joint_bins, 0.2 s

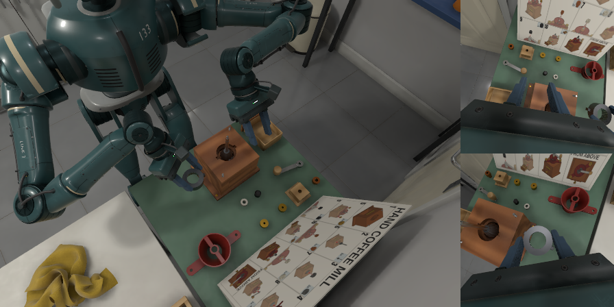R joints 63 25 -60 122 -129 95 45, 436 -12 149, 45 31 -84, 57 -82 0, 55. L joints 94 53 -80 128 -113 91 76, 460 191 206, 55 4 -83, 6 -100 0, 42. Torso joints 338. Base. Camera 731 -138 849, -37 31 -87, 58 81 4

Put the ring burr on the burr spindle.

153 105 134 116 147 144 133 105 113 144 122 114 114 104 106 98 128 128 128 128
